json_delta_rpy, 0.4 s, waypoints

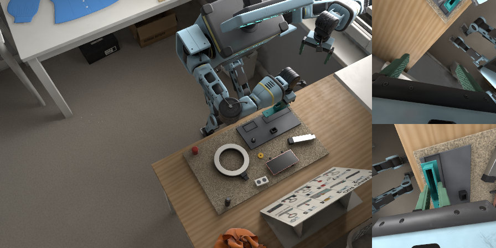R 400 52 858, 0 0 -100, 100 -1 0, 18. L 342 239 1040, 0 0 -100, -86 -50 0, 110. Base. Camera 1039 -736 2267, -47 20 -86, 47 88 -5

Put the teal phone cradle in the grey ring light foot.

{"right": {"position": {"x": -0.8, "y": 3.2, "z": -11.2}, "rotation": {"roll": 0.3, "pitch": 0.0, "yaw": 0.6}, "grip": 0.00}, "left": {"position": {"x": 0.1, "y": -0.5, "z": 0.0}}, "base": {"forward": -0.1, "left": 0.0, "turn_left": 0.0}}
